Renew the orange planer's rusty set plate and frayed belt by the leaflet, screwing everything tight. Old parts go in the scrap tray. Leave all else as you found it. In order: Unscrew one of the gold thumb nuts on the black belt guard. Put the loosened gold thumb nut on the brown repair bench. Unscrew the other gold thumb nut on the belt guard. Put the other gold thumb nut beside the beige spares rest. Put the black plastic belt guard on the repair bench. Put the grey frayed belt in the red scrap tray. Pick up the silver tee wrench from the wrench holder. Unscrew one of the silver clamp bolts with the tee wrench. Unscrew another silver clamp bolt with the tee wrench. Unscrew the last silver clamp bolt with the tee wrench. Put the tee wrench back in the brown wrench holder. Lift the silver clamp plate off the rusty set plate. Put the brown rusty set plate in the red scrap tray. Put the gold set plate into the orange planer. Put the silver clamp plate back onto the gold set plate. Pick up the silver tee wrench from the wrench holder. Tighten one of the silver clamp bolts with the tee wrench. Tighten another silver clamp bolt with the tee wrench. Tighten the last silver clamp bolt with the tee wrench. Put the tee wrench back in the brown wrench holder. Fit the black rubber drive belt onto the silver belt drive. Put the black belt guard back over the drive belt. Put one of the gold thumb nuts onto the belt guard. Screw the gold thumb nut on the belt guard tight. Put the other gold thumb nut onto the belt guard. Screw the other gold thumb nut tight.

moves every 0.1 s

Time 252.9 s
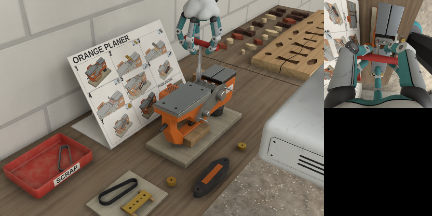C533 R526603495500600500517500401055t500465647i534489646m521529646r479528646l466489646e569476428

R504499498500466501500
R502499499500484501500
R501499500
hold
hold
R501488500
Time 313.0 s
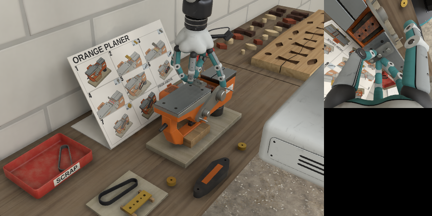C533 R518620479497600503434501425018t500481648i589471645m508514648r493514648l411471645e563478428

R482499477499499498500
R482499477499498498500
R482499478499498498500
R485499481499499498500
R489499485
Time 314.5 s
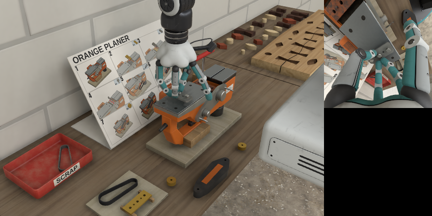C533 R508624466501600502436502423018t500481648i589471645m508514648r493514648l411471645e555480424

R502505500
R502504500
R501504500
hold
hold
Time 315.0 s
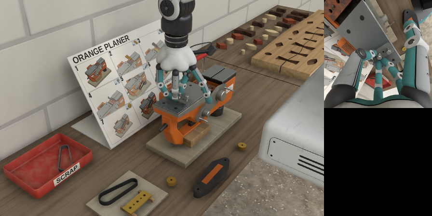C533 R508626466501600502436502423018t500481648i589471645m508514648r493514648l411471645e554482426

hold
Rt500509496i502499499m497493496r503493496l498499499
Rt500502497i511496494m502499497r498499497l490497495
Rt500494498i517494489m507506498r493506498l481494488
Rt500491498i515495490m509509499r491509499
Rt500491500i511497492m508509501r492509501l488496491
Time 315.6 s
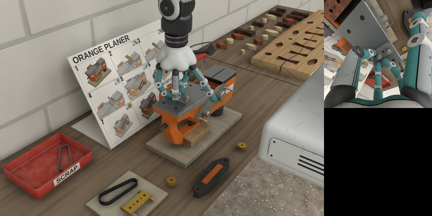C533 R508626466501600502436502423029t500476646i604466637m512517646r488518646l396466636e554482426

Rt500496501i509497492l492497494
Rt500499500m502502500r498502500
Ri503499497l497499497
Ri504499496
Ri503499497
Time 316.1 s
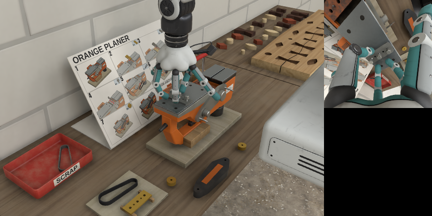C533 R508626466501600502436502423040t500472646i610464632m517523646r483523646l388464629e554482426

R501497500i504499496
R501492500
R502484500
R502476500499500500500
R502470500i503499497
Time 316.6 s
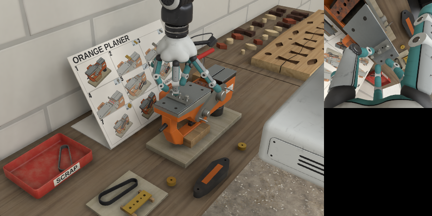C533 R508618466501600501436502423040t500472646i611464631m517523646r483523646l387463629e557479423

R501465500
R501468499
R501476499
R501487500
hold
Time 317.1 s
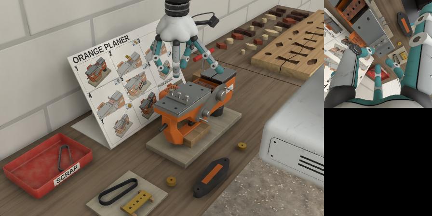C533 R508606466501600501436502423040t500472646i612464630m517523646r483523646l387463629e564474417

hold
R502499500
hold
Rt500497501i501500499m501503501r499502501l501500501
Rt500482505i494502504m510514505r490514505l507502506
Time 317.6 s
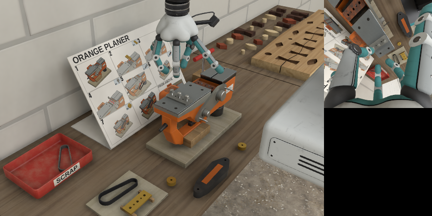C533 R508606466501600501436502423041t500471646i611464630m517523646r483523646l387463629e564474417

Rt500461506i485505511m523532505r477532505l517506513
Rt500450501i479507513m531543500r469543500l523508515
Rt500457495i482506509m527537495r473537495l521507512
Rm516522494
hold
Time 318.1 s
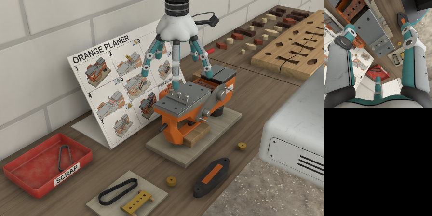C533 R508606466501600501436502423157t500413648i585473648m551570648r449570648l413472646e564474417

Rr498503499
hold
hold
R501500497t500508500i497501500m498497500r502497500l504501500
R500501494t500512500i493502500m496494500r504494500l507502500
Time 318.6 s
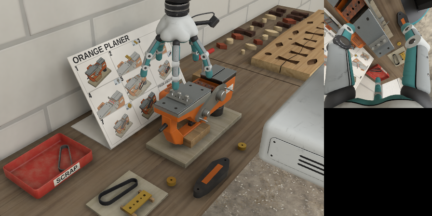C533 R508606465501600501436502423157t500415647i583473647m551571647r448571647l417473647e564474417

R500501492t500511500i491503500m494492500r506492500l509503500
R501501492t500508500i490503500m494492500r506492500l510503500
R501502489500501501500t500506500i490503500m494492500r506492500l510503500
R500504485t500505500i490503500m494491500r506492500l510503500
R499505482500501500500t500504500i490503500m493491500r506492500l511503500
